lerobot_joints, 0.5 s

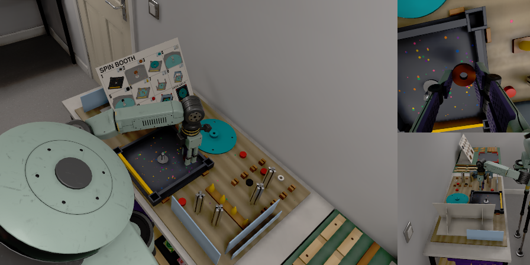R joints -90 110 74 113 65 95 -17, 593 199 106, 0 0 -100, -18 -98 0, 35. Torso joints 610. Base. Camera 108 -318 1023, 48 47 -74, 77 -63 9
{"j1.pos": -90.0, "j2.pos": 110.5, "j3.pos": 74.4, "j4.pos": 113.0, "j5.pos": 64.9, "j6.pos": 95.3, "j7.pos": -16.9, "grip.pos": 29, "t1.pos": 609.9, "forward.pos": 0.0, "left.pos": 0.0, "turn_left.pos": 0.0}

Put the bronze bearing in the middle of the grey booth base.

{"j1.pos": -94.9, "j2.pos": 112.1, "j3.pos": 74.6, "j4.pos": 112.4, "j5.pos": 63.9, "j6.pos": 95.0, "j7.pos": -53.8, "grip.pos": 22, "t1.pos": 609.6, "forward.pos": 0.0, "left.pos": 0.1, "turn_left.pos": 0.0}
